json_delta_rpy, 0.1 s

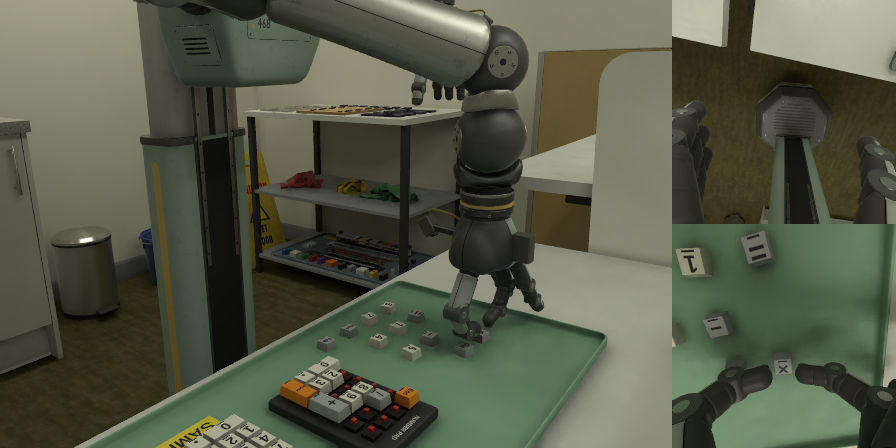R 616 -265 17, 1 2 -100, 23 97 2, 18, tips 0 -19 129, 23 103 129, 0 17 131, -23 98 133. L 399 96 276, 0 0 -100, 0 -100 0, 126, tips 0 76 145, 23 -74 147, 0 -74 147, -23 -74 147. Base. Camera 799 -882 327, -51 81 -27, 85 53 -2

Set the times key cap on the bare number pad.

{"right": {"position": {"x": -0.1, "y": 0.0, "z": -1.5}, "rotation": {"roll": 0.1, "pitch": -0.2, "yaw": 0.5}, "grip": 0.06, "thumb": {"thumb_x": 0.0, "thumb_y": 1.5, "thumb_z": 0.0}, "middle": {"middle_x": 0.0, "middle_y": -1.6, "middle_z": 0.0}}}
